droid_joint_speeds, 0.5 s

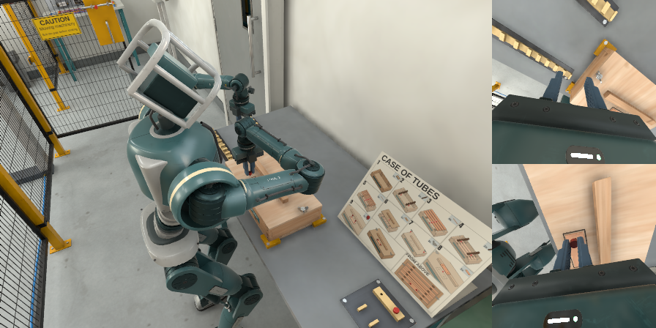R joints 77 2 -87 109 79 -96 16, 289 73 139, -1 -1 -100, 100 0 -1, 14. L joints 79 70 -75 122 -92 96 -108, 374 297 191, 1 2 -100, 35 -94 -1, 42. Torso joints 391. Base. Camera -36 -741 941, 27 70 -66, 90 -42 -8

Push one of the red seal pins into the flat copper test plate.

[-0.01, -0.01, -0.02, -0.02, -0.02, 0.01, 0.00, 0.94, 0.00, 0.00, 0.00, 0.00, 0.00, 0.00, 0.00, 0.62, 0.000, 0.000, 0.000, 0.000]
